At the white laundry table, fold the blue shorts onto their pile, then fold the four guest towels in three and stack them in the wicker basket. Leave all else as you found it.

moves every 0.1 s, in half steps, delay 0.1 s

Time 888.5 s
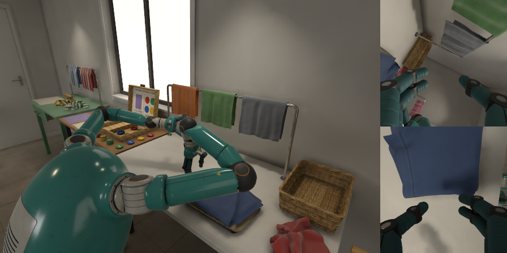C521 R507634455514598515433521428049t500466645i512532647m488533647e541598387 L501605520599503486508408538050t500534646i512467646m488467647e370594540

L465498631528448487500e476510500
L457504622528450492500e476510500
L454508609526454499500e479512500
L453510596521456503500e483506499
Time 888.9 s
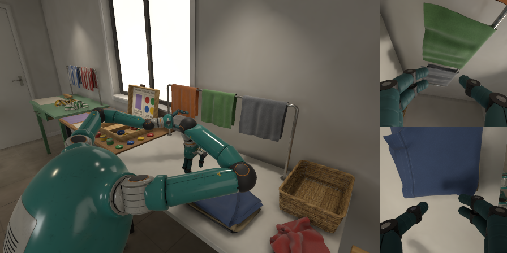C521 R507634454514598515433521428049t500466645i512532647m488533647e541598387 L494604550597491524486402516050t500534646i512467646m488467647e364597540

L456512580517462504500e486504499
L460510564515468505500e489506499
L467508547512476505500
L476508534507484505500
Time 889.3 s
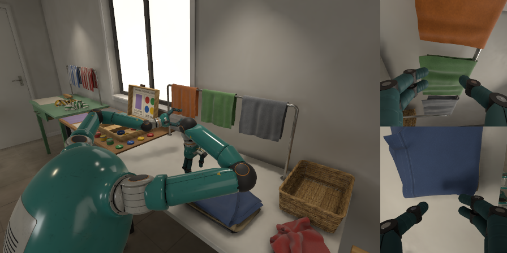C521 R507634455514598515433521428049t500466645i512532647m488533647e541598387 L484606569586488549488401498050t500534646i512467646m488467647e361598539

L487504519503490503500
L495500507
hold
hold
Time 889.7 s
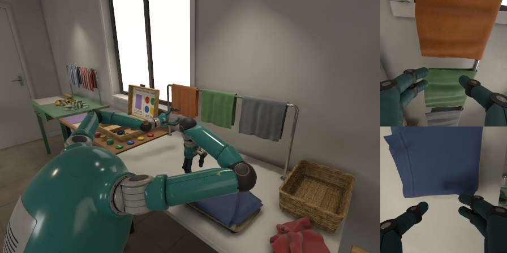C521 R507634455514598515433521428049t500466645i512532647m488533647e541598387 L480607574582488556490401493050t500534646i512467646m488467647e360598539

hold
R497502503501498502500
R492504507501494504500
R486504512504488507500
R480506517506484510500e500502494
R474506522509482513500e500500494
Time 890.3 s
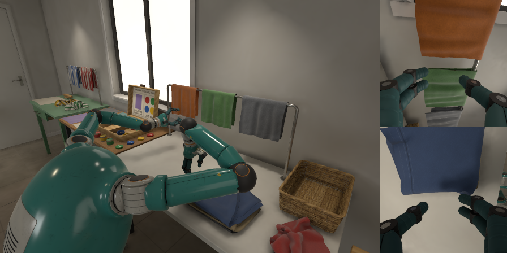C521 R505635456511598518436520426049t500466645i512532647m488533647e541599388 L480607574582488556490401493050t500534646i512467646m488467647e360598539

R471506528513478515500e500504494
R466504532516474518500e502506493 L500502500
R462502535518470518500e502504490
R457498539523468520500e502506490
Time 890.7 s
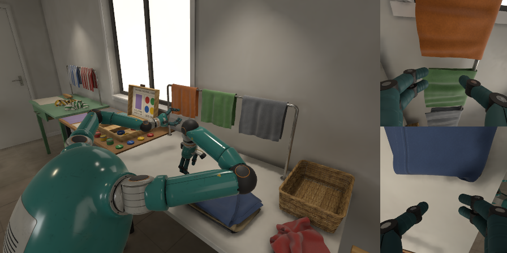C521 R498636462495596527447520418049t500466645i512532647m488533647e541599387 L480607574582488556490401493050t500534646i512467646m488467647e360598539

R456492543528468521500e502510490
R457486545534468521500e501514492
R458478546538468520500e502516487
R460470548543470519500e501510489
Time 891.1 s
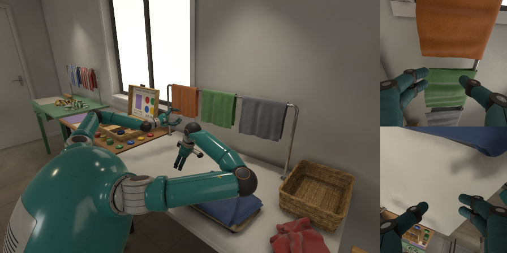C521 R488634472473587542464531412049t500466645i512532647m488533647e542601385 L480608574582488556490401493050t500534646i512467646m488467647e360598539

R465462551548472519500e501510486
R473456552554474517500e501516486
R482448550557480514500e501514486
R491438548560486512500e501514486
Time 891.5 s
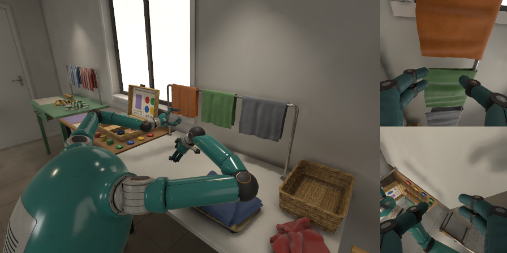C521 R480626484451563560477557421049t500466645i512533647m488533647e542604383 L480608574582488556490401493050t500534646i512467646m488467647e360598539

R502434546562492507500e501514489
R517430544565500505500e501512486
R531432536564508503500e500510484
R541430533561514500500e501510486
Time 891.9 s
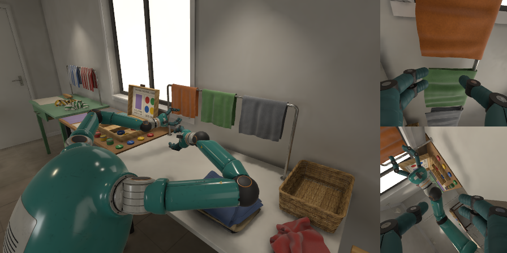C521 R480611494444527578477586454049t500466645i512533647m488533647e542606381 L480608574582488556490401493050t500534646i512467646m488467647e360598539

R549438532557520501500e500510497
R554448535548524504500e501506507
R562460542539532506500e500494518
R570476545529538506500e500486524
